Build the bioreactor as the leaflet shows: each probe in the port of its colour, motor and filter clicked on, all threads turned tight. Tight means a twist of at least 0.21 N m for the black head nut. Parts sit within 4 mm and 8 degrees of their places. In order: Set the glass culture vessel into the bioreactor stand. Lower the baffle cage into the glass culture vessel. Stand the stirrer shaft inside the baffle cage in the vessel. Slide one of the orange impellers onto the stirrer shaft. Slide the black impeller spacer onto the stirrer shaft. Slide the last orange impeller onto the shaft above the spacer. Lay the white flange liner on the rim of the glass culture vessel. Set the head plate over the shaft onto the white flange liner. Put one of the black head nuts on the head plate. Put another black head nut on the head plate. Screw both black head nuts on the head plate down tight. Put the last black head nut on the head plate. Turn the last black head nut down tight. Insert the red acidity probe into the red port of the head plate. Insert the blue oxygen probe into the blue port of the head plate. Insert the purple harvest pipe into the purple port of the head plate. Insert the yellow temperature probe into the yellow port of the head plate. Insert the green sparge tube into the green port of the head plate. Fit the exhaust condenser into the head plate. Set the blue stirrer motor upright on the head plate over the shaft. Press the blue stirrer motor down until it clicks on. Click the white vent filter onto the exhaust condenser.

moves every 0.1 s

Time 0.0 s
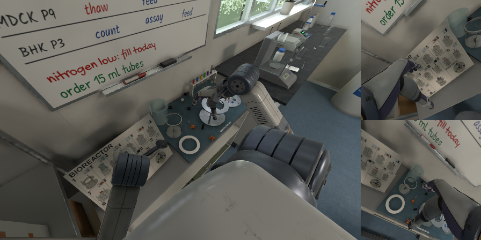C550 R526607356500600500432500573096t515488623i521606624m504606625r487607622l472604602e595609301 L457627302500600500568500427096t515512623i521394624m504394625r487393622l472396602e447632225 E457549

hold
L495494498503502502500e486498499
L488484495508505505500e468496496
L480475492512508508500e459495491
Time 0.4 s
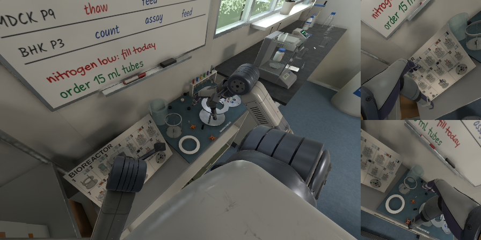C550 R526607356500600500432500573096t515488623i521606624m504606625r487607622l472604602e595609300 L454624301496600506565508424096t515512623i521394624m504394625r487393622l472396602e441631225 E457549

L477471490513510510500
L476470490514511510500
L477469491514511510500
L477471491514510510500
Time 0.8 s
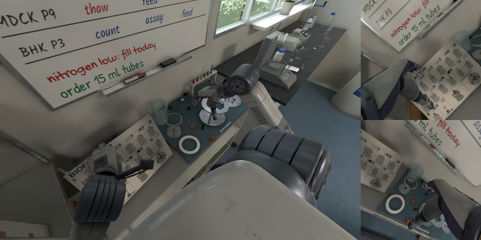C550 R526607356500600500432500573096t515488623i521606624m504606625r487607622l472604602e595609301 L444612298485595526551530419096t515512623i521394624m504394625r487393622l472396602e428630219 E457549

L478473492513509509500
L483480493510507507500e483498479
hold
hold
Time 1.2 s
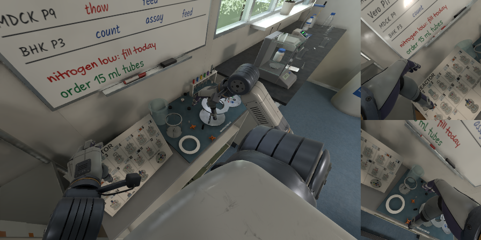C550 R526607356500600500432500573096t515488623i521606624m504606625r487607622l472604602e596609301 L439605296481591537542542420096t515512623i521394624m504394625r487393622l472396602e421629212 E457549

L501500501
hold
hold
hold
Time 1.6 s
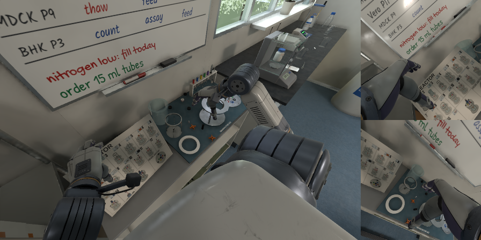C550 R526607356500600500432500573096t515488623i521606624m504606625r487607622l472604602e595608301 L439605296480591537542542420096t515512623i521394624m504394625r487393622l472396602e420629211 E457549

L499500500
L499500500
hold
hold
hold
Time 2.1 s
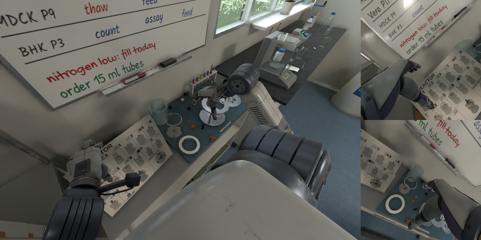C550 R526607356500600500432500573096t515488623i521606624m504606625r487607622l472604602e595609301 L439605297480591537542542420096t515512623i521394624m504394625r487393622l472396602e420628211 E457549

hold
L499502500499501500500
L497504501498502501500
L493507501495504502500
L489510501493505504500e482491496
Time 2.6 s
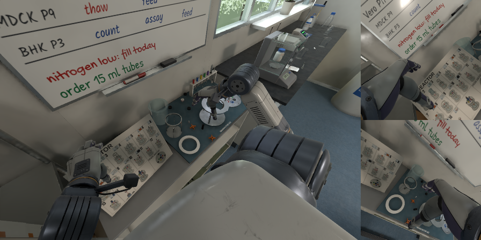C550 R526607356500600500432500573096t515488623i521606624m504606625r487607622l472604602e595609301 L437607297480592534539539417096t515512623i521394624m504394625r487393622l472396602e419628210 E457549

L484513501490507504500e476488494
L480515500488509504500e471484492
L475515498487510504500e469482490
L470514496485511504500e465478488
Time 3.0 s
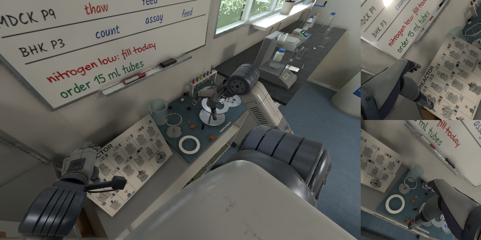C550 R526607356500600500432500573096t515488623i521606624m504606625r487607622l472604602e595609300 L429613296478595522526527407096t515512623i521394624m504394625r487393622l472396602e408622208 E457549

L466511493485511503500e464475487
L462506490485511501500e463471485
L460501487485511499500e463468482
L500501500500501499500
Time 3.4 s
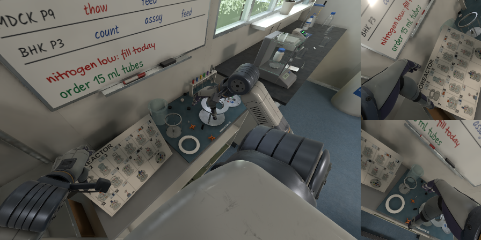C550 R526607356500600500432500573096t515488623i521606624m504606625r487607622l472604602e595609301 L423615294477596514519519404096t515512623i521394624m504394625r487393622l472396602e400617205 E457549

hold
hold
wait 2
E503500
E520500
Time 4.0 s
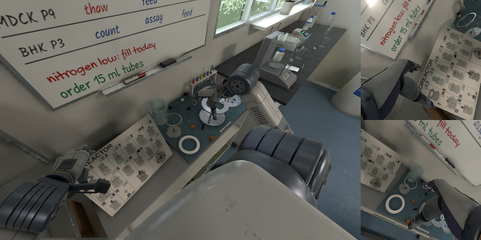C550 R526607356500600500432500574096t515488623i521606624m504606625r487607622l472604602e595609301 L423615294478596514518518403096t515512623i521394624m504394625r487393622l472396602e400617205 E457549

E551501
E586501
E613502
E625502
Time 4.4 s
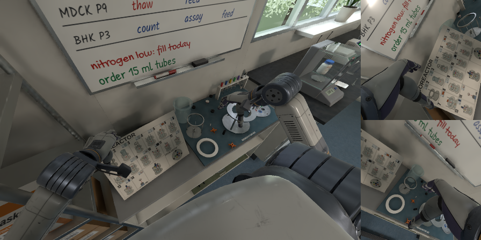C550 R559607344500600500455500589096t515488623i521606624m504606625r487607622l472604602e611608272 L443615313482596520491518402096t515512623i521394624m504394625r487393622l472396602e397617233 E473550

E618502
E594501
E558501
hold
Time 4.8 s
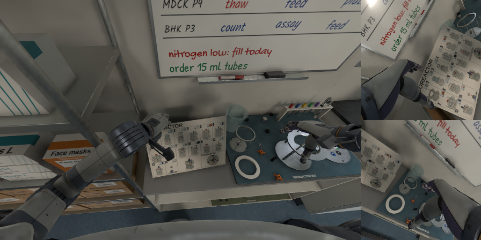C550 R599607311500600500494500600096t515488623i521606624m504606625r487607622l472604602e618608225 L480615329492596525453518413096t515512623i521394624m504394625r487393622l472396602e406617274 E496550

hold
hold
hold
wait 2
L511499496
